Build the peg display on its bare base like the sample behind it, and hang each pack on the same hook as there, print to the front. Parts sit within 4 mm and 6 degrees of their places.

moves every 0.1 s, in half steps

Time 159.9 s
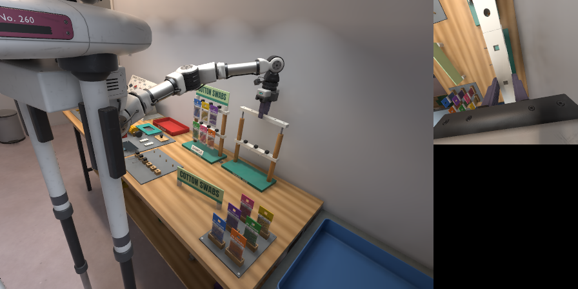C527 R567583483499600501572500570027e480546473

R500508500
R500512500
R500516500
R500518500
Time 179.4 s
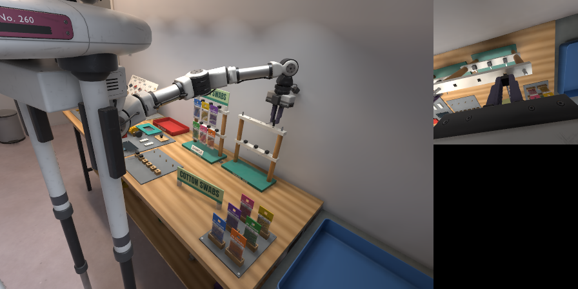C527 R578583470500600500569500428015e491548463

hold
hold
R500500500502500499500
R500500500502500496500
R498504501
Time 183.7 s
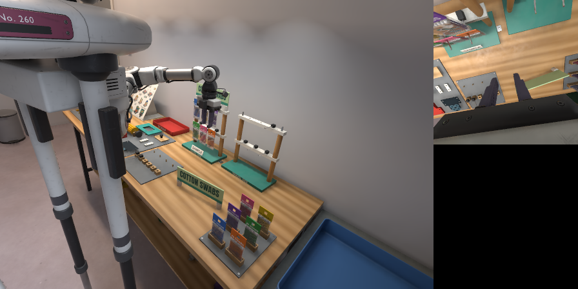C527 R500600482501600501570500428034e411558494

R398548513
R399550511
R399550511
R401550510
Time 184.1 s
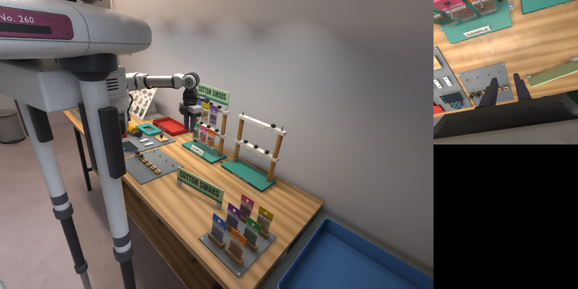C527 R479611484501600500570500428034e389565488

R401552510
R402554512
R402556512
R404556511
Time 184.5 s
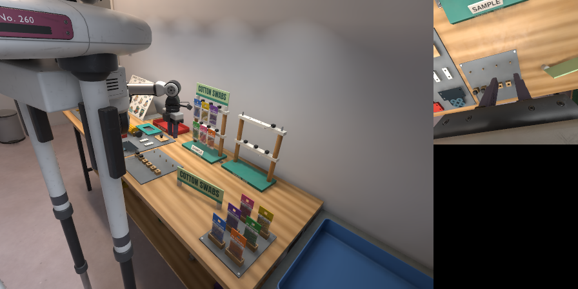C527 R459622487500600500570500428034e369573476

R405556509
R405556509500498500500
R404558511
R405558509e442532414
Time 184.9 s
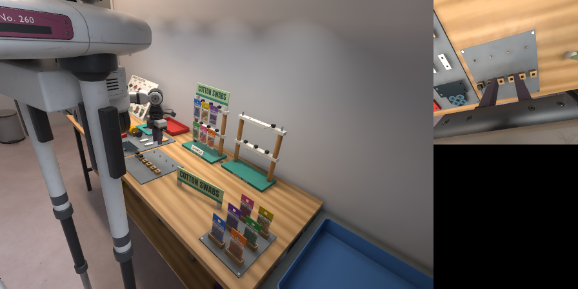C527 R442632488501600500570500429034e353580459

R408558510e452530417
R417554508e458522422
R433542507e471512440
R451530504e481506457
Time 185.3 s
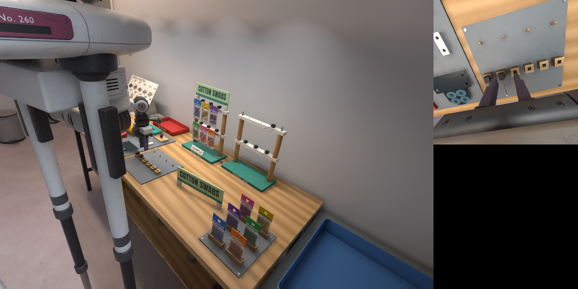C527 R422644490501600500570499429034e344585443

R474516502e492504479
hold
hold
hold
hold
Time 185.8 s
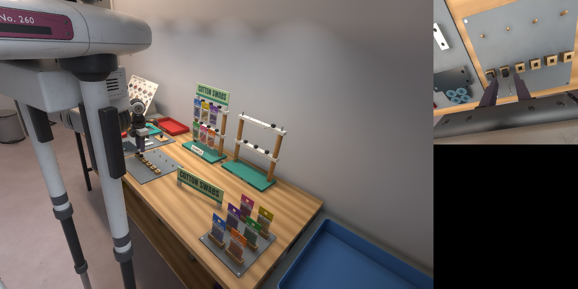C527 R419646491500600500570500429034e343585441

R501512502
R500526503500498500500
R500534503
R500536500
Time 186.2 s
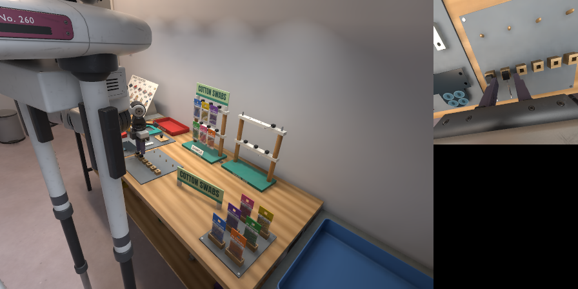C527 R419651491500600500571500429034e343587441

R502534499
R502528499
R501516502
hold
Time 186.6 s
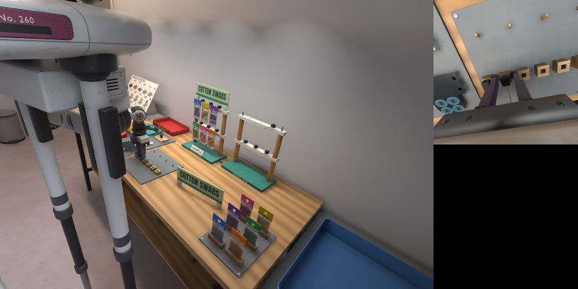C527 R419656491500600500571500429034e344589441

hold
hold
R500500500501500502466
hold
R500500500500500500500
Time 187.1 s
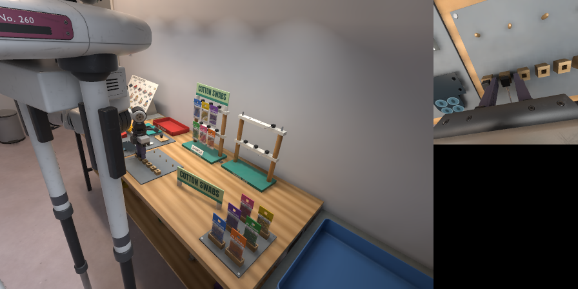C527 R419656491499600500571501429034e344589441

hold
hold
hold
hold
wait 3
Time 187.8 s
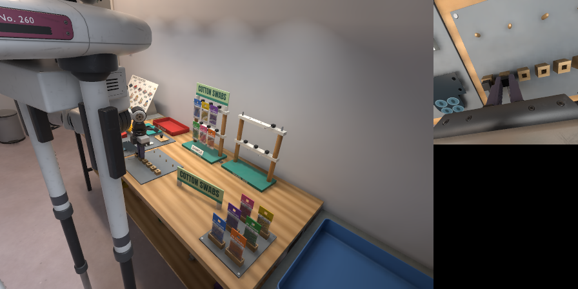C527 R419656491500600500571500429015e344589441

R499482498e498496497
R504462499e500490503
R532448499
R564444500
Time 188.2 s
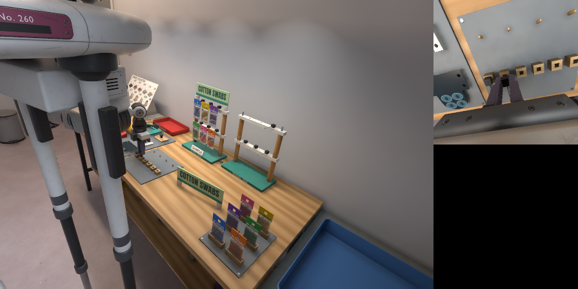C527 R421650491500600500571500430015e344588443

R587442501
R594442501
R598444498e562486591
R598444498e569488588
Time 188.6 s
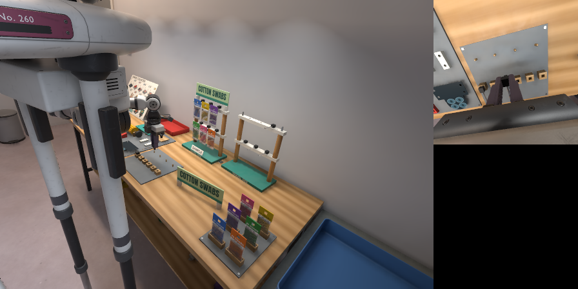C527 R440638491500600500571501429015e355583461

R598446498
R598446498
R596446497500502500500
R598444495
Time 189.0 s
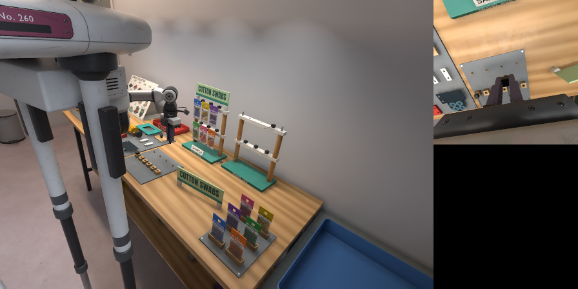C527 R460627490500600500571501429015e371578478

R598446495
R598446495
R598446495
R600448494e598432535
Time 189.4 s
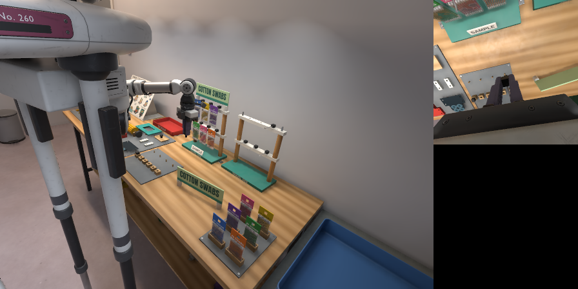C527 R481615489500600500570501429015e391570489

R600448494e599430527
R600446494500500500500e600446521
R600448494e603464516
R600450494
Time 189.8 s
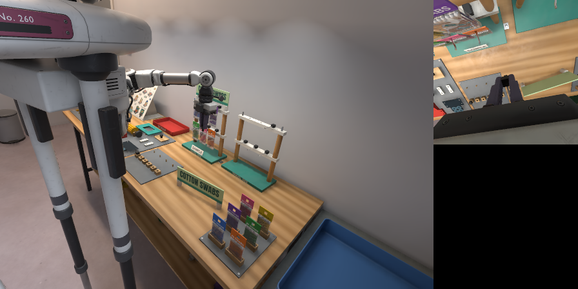C527 R501604488499600500570501429015e412559494

R600450491500502500500
R600450491
R601452493
R601456493
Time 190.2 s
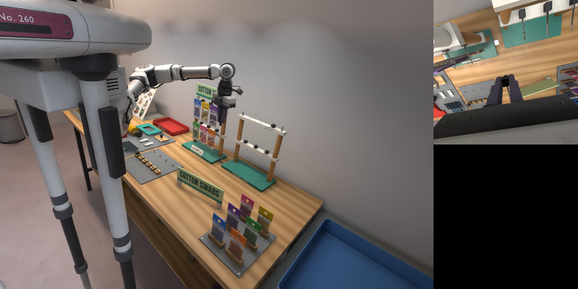C527 R522594486499600500570501428015e433552494

R603458492
R605460491500500500500
R607462491
R607468491
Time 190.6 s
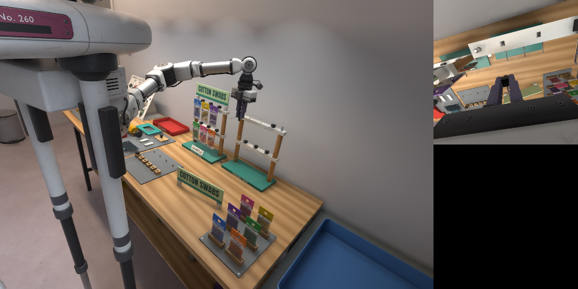C527 R543585484499600499570500428015e455548487

R606478492
R600488494
R579502497
R556508499
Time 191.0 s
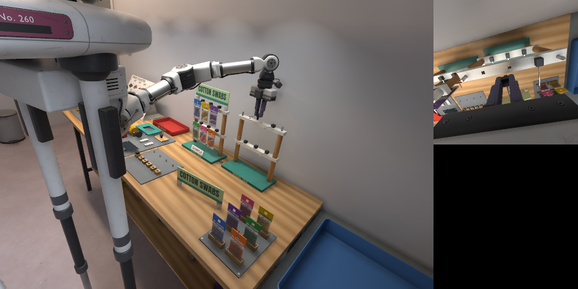C527 R562581482500600499570500428015e476547476

R528510502
hold
hold
hold
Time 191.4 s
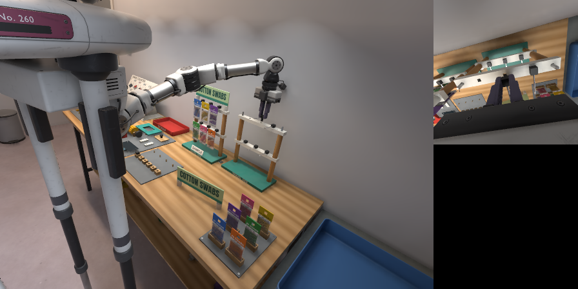C527 R567583482500600500570500428015e479547474

hold
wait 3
R500500503502502499500
R500504503
R498508501500500497500
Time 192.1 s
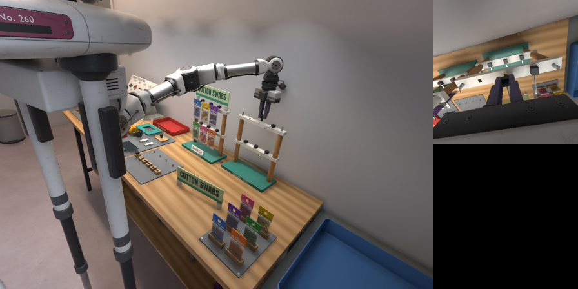C527 R567583483501600501569500428015e479547474

R500512500
R500512500
R500512500
R500512500
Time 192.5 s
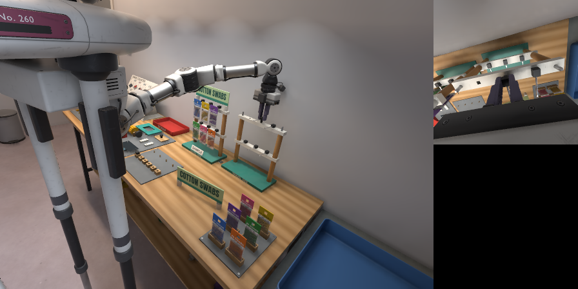C527 R567585483501600501569499428015e478549475

R500512500
R500512500
R500512500
R500512500
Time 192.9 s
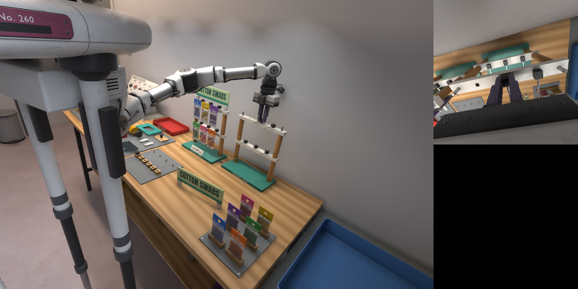C527 R567588483501600501569499428015e478550476

hold
hold
R500502500500500500515
hold
hold
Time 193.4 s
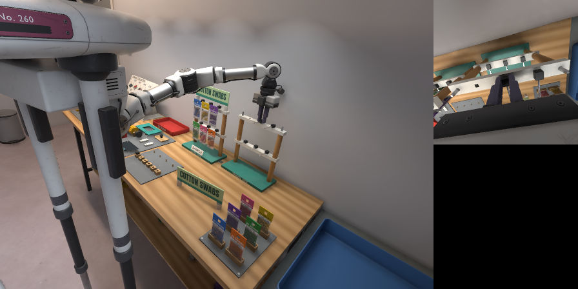C527 R567589483502600501569500428015e477550476

hold
hold
hold
R500484500500500500504
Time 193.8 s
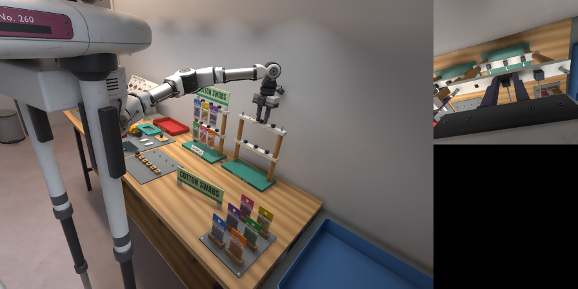C527 R567589483501600501569500428034e477550476

R496470501
R464462501
R428466506
R398480510
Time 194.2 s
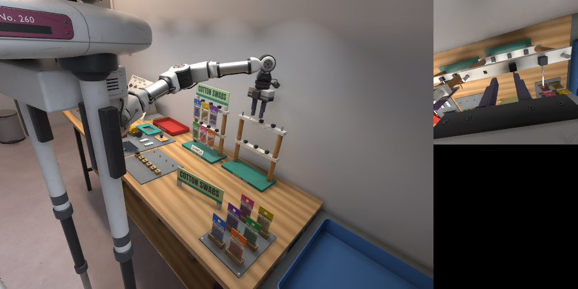C527 R557582484502600501569500428034e471547480

R385496509
R383512509
R383520509
R384528510
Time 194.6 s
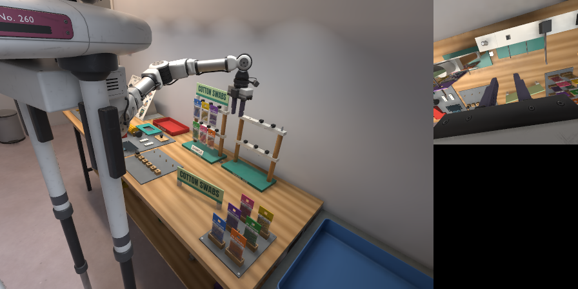C527 R534585485501600501569500428034e448547490

R385532509
R388538510
R388542510
R388544510498498501500
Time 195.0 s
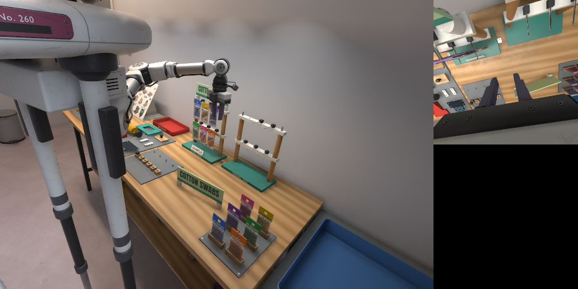C527 R511593488501600501569500428034e424552494

R391548510
R393550509
R395552509
R395552509
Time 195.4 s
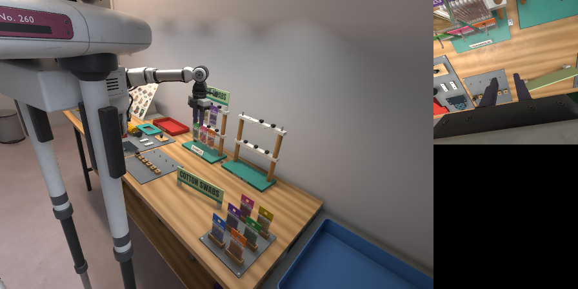C527 R489603490501600500570500429034e401559492

R395552509
R398554510
R398556510
R398558510
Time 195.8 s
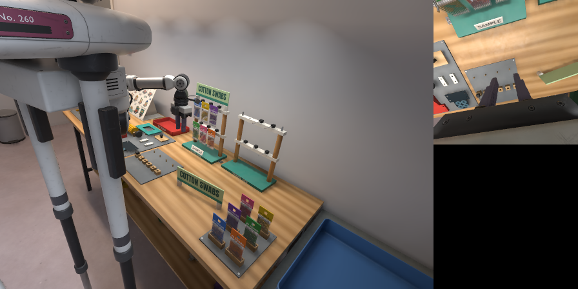C527 R468615492501600500570500429034e380567484

R398558510500498500500
R401558510
R401560510
R401560510
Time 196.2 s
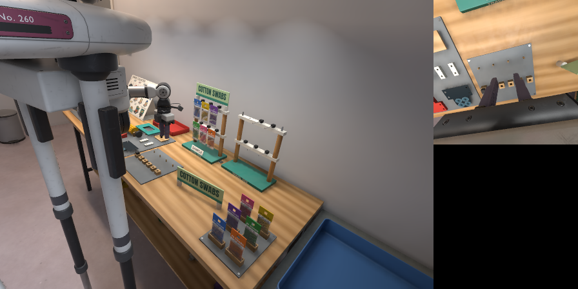C527 R447627494501600500571499429034e362575470

R401560510
R401558510
R401558510
R403556509e453524418
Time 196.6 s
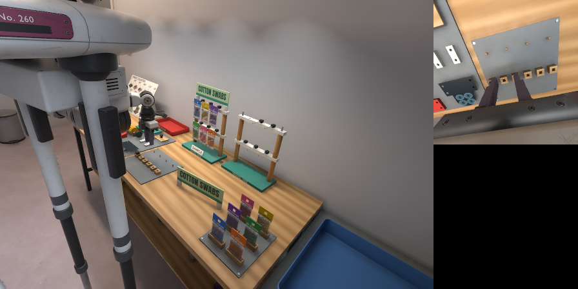C527 R427639496501600500571499429034e349581453

R408550510e464524427
R424538508
R443524507
R470512502
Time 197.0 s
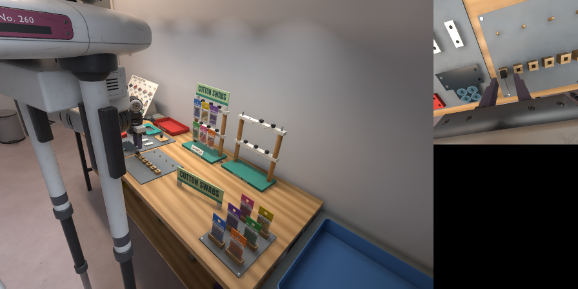C527 R412646497501600500571499429034e343584440

hold
hold
hold
hold
R500520503501498502500
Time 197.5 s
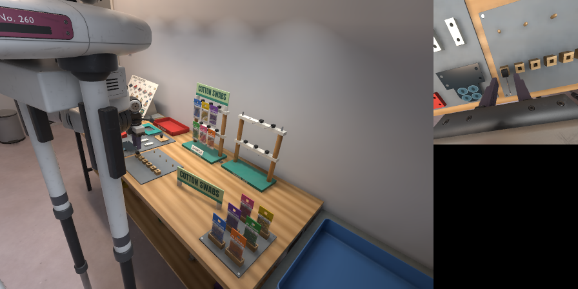C527 R412647498500600500571500429034e342584439

R498540504
R498550501
R500542500
R500526500
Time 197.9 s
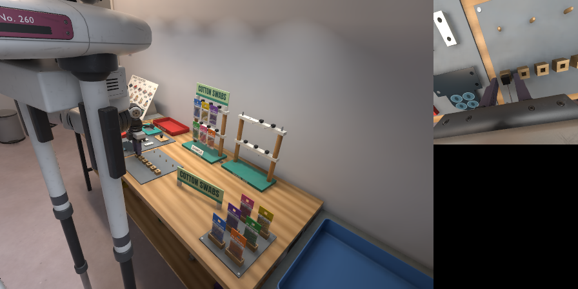C527 R412656498500600500571500430034e343587439

hold
hold
R500500500
R500500500500500500466
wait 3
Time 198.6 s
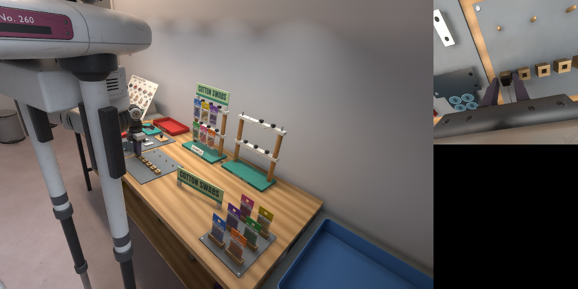C527 R412656498500600500571501430022e343588439

hold
hold
hold
hold
R500482500e499498498
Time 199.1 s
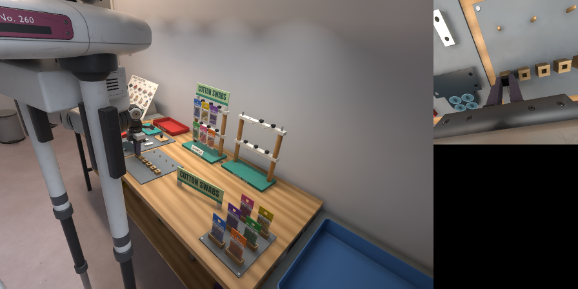C527 R412656498500600500571501430015e343588439

R504462499e500490503
R532450499
R565448497
R588446498
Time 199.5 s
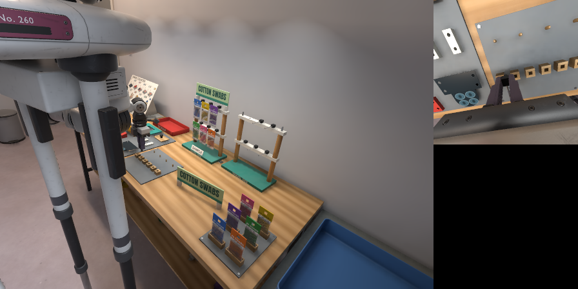C527 R420646498499600501571501430015e345585444

R595444498
R596444497e550484582
R596444497e557482582
R595444498e563480580
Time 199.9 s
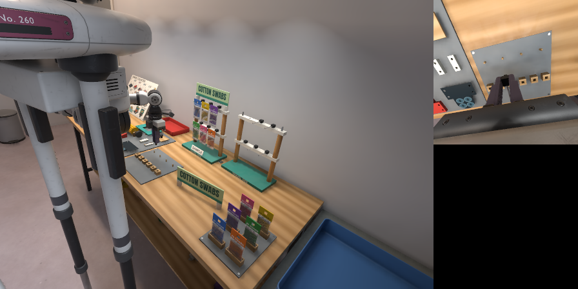C527 R440634497499600500571501430015e354581461

R595444498500502500500
R595444498
R595442498
R595442498
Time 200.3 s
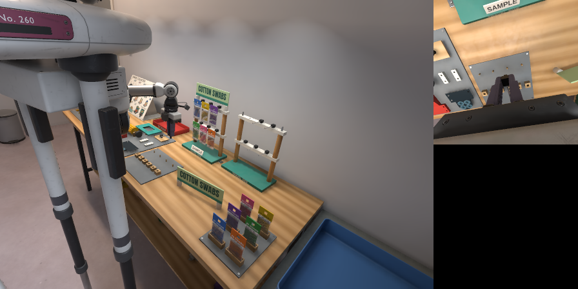C527 R457624497499600501571501429015e369575477

R595442498499500498500
R594442496
R594440496
R594440496500502500500e590442536
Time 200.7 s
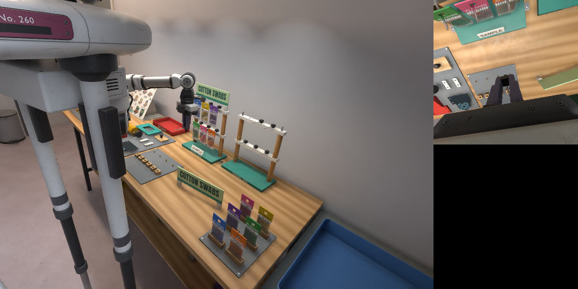C527 R479610496500600500571500429015e387567487

R592440497e588426525
R592440497
R592440497
R595440498
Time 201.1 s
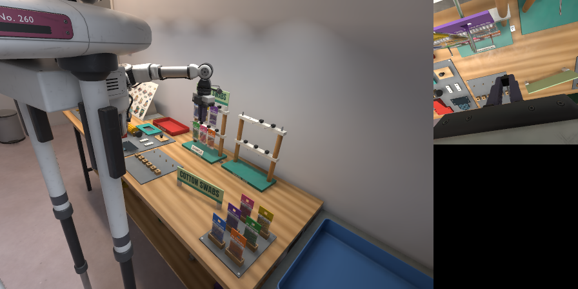C527 R498597495500600500570500429015e406554492

R595442498500500500500
R595444498
R595446498
R600452499
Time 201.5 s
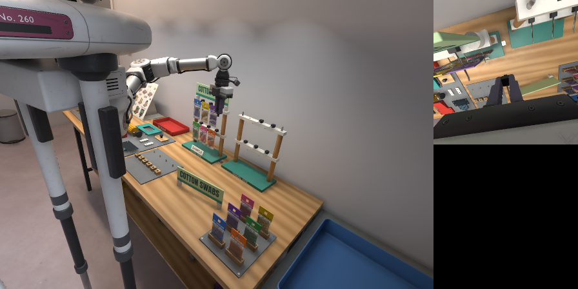C527 R518586494500600500570500429015e427548493

R603460499
R606472500500502500500
R609484500
R607500501
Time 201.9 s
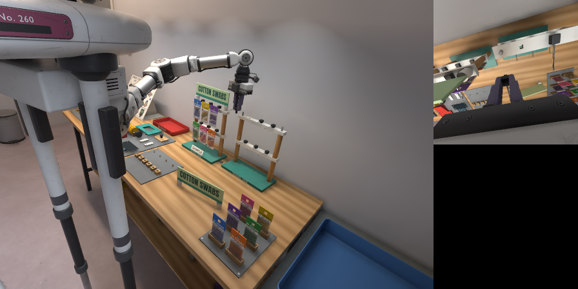C527 R540580494499600499569500428015e450545488

R598512503
R578516502
R557514503
R530510503
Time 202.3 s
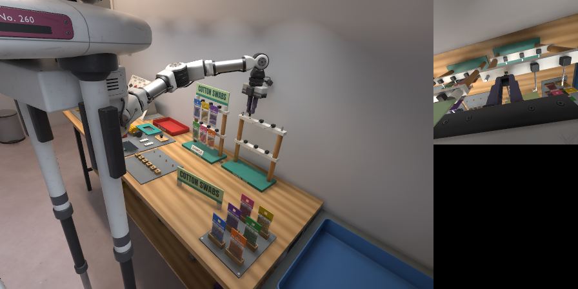C527 R555582494500600500569500428015e467546482

hold
hold
hold
hold
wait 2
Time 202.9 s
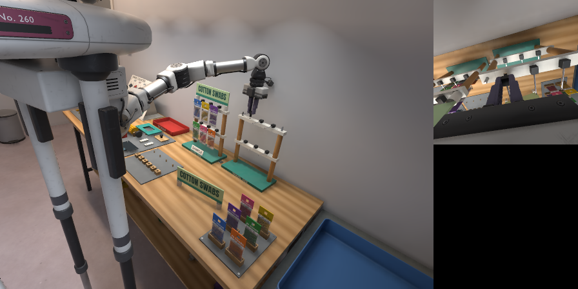C527 R555583495500600500569500428015e468546481

R500502500
R500504500502500499500
R498506501
R498508501
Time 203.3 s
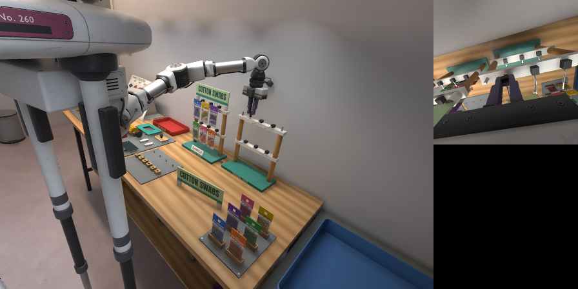C527 R555584495501600501569500428015e467547482

R500512500
R500514500
R500512500
R500512500
